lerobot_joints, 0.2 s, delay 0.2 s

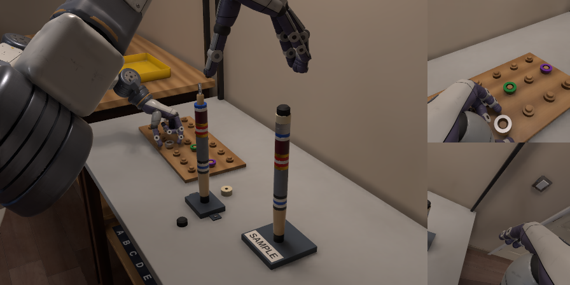R joints 127 39 -83 86 -90 97 -133, 556 -188 1226, 0 0 -100, 100 0 0, 96, tips 15 -12 123, 21 106 124, 4 106 125, -13 107 122, -28 104 102. L joints 61 87 -86 77 145 -39 -32, 492 533 775, 2 -50 -86, -100 -4 0, 26, tips 15 -18 125, 16 -75 126, 6 -44 74, -10 -40 66, -21 -39 59. Torso joints 584. Base. Camera 386 -806 1424, 16 88 -44, 98 -19 -3
{"right_j1.pos": 126.9, "right_j2.pos": 38.9, "right_j3.pos": -83.1, "right_j4.pos": 86.1, "right_j5.pos": -90.5, "right_j6.pos": 96.8, "right_j7.pos": -132.8, "right_grip.pos": 100, "right_thumb_x.pos": 15.0, "right_thumb_y.pos": -12.0, "right_thumb_z.pos": 123.1, "right_index_x.pos": 21.1, "right_index_y.pos": 105.6, "right_index_z.pos": 124.2, "right_middle_x.pos": 4.0, "right_middle_y.pos": 106.3, "right_middle_z.pos": 125.3, "right_ring_x.pos": -12.5, "right_ring_y.pos": 106.7, "right_ring_z.pos": 121.6, "right_little_x.pos": -28.1, "right_little_y.pos": 104.4, "right_little_z.pos": 102.2, "left_j1.pos": 60.9, "left_j2.pos": 87.5, "left_j3.pos": -85.9, "left_j4.pos": 77.4, "left_j5.pos": 145.1, "left_j6.pos": -39.5, "left_j7.pos": -31.7, "left_grip.pos": 28, "left_thumb_x.pos": 15.2, "left_thumb_y.pos": -18.1, "left_thumb_z.pos": 124.6, "left_index_x.pos": 15.6, "left_index_y.pos": -75.5, "left_index_z.pos": 125.5, "left_middle_x.pos": 6.0, "left_middle_y.pos": -43.7, "left_middle_z.pos": 74.4, "left_ring_x.pos": -9.7, "left_ring_y.pos": -40.0, "left_ring_z.pos": 66.0, "left_little_x.pos": -20.9, "left_little_y.pos": -38.9, "left_little_z.pos": 59.4, "t1.pos": 583.8, "forward.pos": 0.0, "left.pos": 0.0, "turn_left.pos": 0.0}

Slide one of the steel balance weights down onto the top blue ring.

{"right_j1.pos": 126.9, "right_j2.pos": 38.9, "right_j3.pos": -83.1, "right_j4.pos": 86.1, "right_j5.pos": -90.5, "right_j6.pos": 96.8, "right_j7.pos": -132.8, "right_grip.pos": 100, "right_thumb_x.pos": 14.9, "right_thumb_y.pos": -12.0, "right_thumb_z.pos": 123.1, "right_index_x.pos": 21.1, "right_index_y.pos": 105.6, "right_index_z.pos": 124.2, "right_middle_x.pos": 3.9, "right_middle_y.pos": 106.3, "right_middle_z.pos": 125.3, "right_ring_x.pos": -12.6, "right_ring_y.pos": 106.7, "right_ring_z.pos": 121.6, "right_little_x.pos": -28.1, "right_little_y.pos": 104.4, "right_little_z.pos": 102.2, "left_j1.pos": 60.9, "left_j2.pos": 87.5, "left_j3.pos": -85.9, "left_j4.pos": 77.5, "left_j5.pos": 144.8, "left_j6.pos": -39.3, "left_j7.pos": -31.6, "left_grip.pos": 10, "left_thumb_x.pos": 15.2, "left_thumb_y.pos": -31.1, "left_thumb_z.pos": 124.6, "left_index_x.pos": 15.6, "left_index_y.pos": -63.5, "left_index_z.pos": 125.5, "left_middle_x.pos": 6.1, "left_middle_y.pos": -43.9, "left_middle_z.pos": 73.9, "left_ring_x.pos": -9.8, "left_ring_y.pos": -40.6, "left_ring_z.pos": 65.3, "left_little_x.pos": -21.1, "left_little_y.pos": -39.5, "left_little_z.pos": 59.1, "t1.pos": 583.7, "forward.pos": 0.0, "left.pos": 0.1, "turn_left.pos": 0.0}
